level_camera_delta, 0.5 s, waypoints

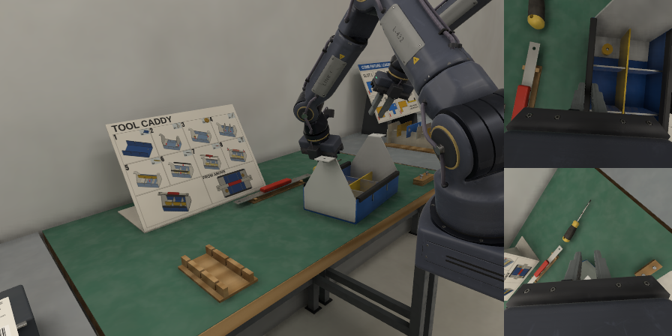R 384 183 1094, -30 87 39, 95 32 3, 22. L 203 325 964, 29 91 31, 73 0 -68, 11. Base. Camera 1253, -2 30 95, 100 6 0

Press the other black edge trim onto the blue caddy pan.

R500500500500500500500 L500506500500500500489
